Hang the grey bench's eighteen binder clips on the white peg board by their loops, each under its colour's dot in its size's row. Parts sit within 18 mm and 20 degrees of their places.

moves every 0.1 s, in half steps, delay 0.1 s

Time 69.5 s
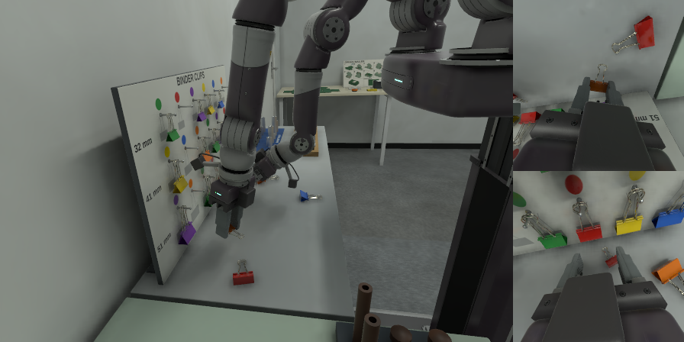C523 R487594452424561522526497597063e544490440 L481591388479598502438488422032e516468380

R590486592499536460500 L536424581454560517500
R594484598497538460500 L536426589452566519500
R594482596493536460500 L532428591452566521500
R596480594489536462500 L530428593451566523500
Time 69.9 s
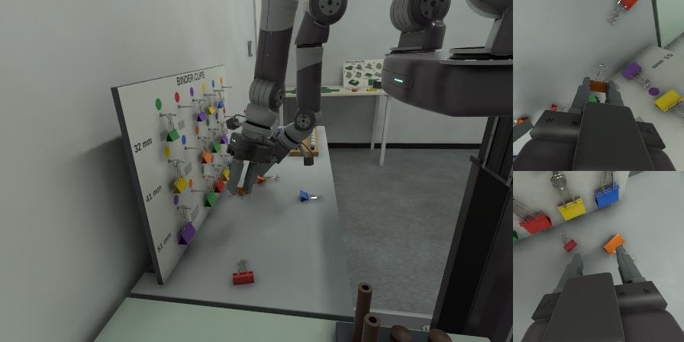C523 R506591471452580536547489588063e543475450 L488575406462591483416458466032e528457402

R596480592485536466500 L526428595453566523500
R596482590481536468500 L522432597453566523500
R594480588477536473500 L518436598451564523500
R590478586476534481500 L514440598451562523500
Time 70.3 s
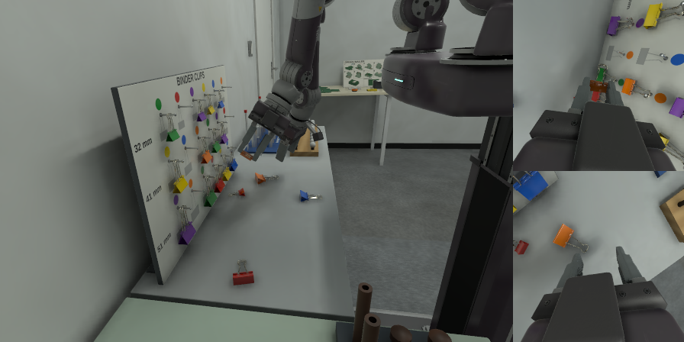C523 R525587490480593531565489575063e546464469 L492561427438575478422443524032e544453417

R590478586476532487500 L510442602451562523500
R588478586478530494500 L508446602451560523500
R586476588484528500500 L506448604451560525500
R584476588492526504500 L504452604451558525500
